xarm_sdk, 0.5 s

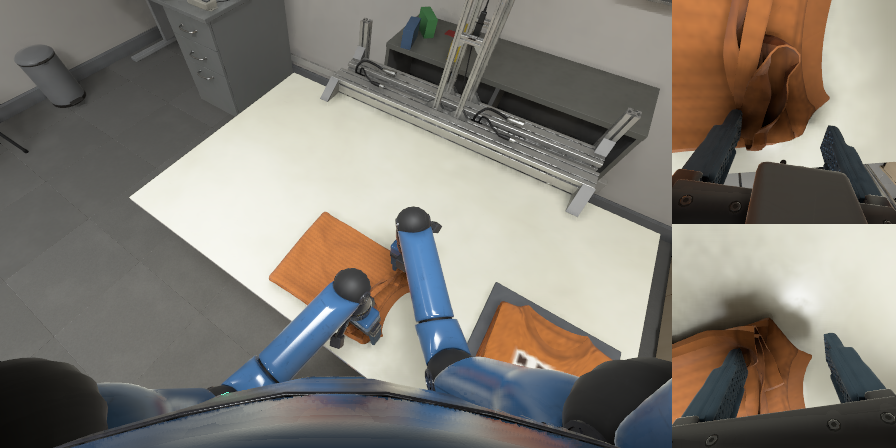R 449 -207 39, -12 -14 -98, -64 -74 19, 74. L 299 -65 39, -12 -15 -98, -64 -75 19, 79. Base. Head 0 58. Camera 99 0 858, 53 0 -85, 0 -100 0
right.set_servo_cartesian([449.3, -206.5, 39.2, 169.1, 0.1, -40.9])
right.set_gripper_position(673)
left.set_servo_cartesian([298.7, -65.0, 38.8, 169.1, -0.1, -40.6])
left.set_gripper_position(712)
base.move(0.0, 0.0, 0.0)
head.move(-0.1, 58.0)

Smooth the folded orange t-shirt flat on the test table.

right.set_servo_cartesian([443.4, -213.6, 50.2, 168.4, 0.1, -40.9])
left.set_servo_cartesian([293.3, -70.6, 50.3, 168.3, -0.2, -40.6])
left.set_gripper_position(676)
base.move(0.0, -0.2, 0.0)
head.move(-0.1, 57.9)
